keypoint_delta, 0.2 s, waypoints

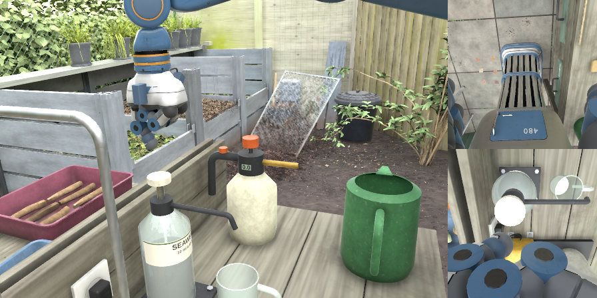R -120 192 630, 0 100 0, 89 0 -45, 0, tips 0 -20 119, 15 -12 51, -15 -12 50. L 439 118 102, 0 100 0, -91 0 40, 115, tips 0 72 116, 15 -71 117, -15 -71 117. Camera 551, -1 33 95, 100 4 0

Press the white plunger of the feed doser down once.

R503537505496500503504500499t500501500i500515483m501516483 L500500500
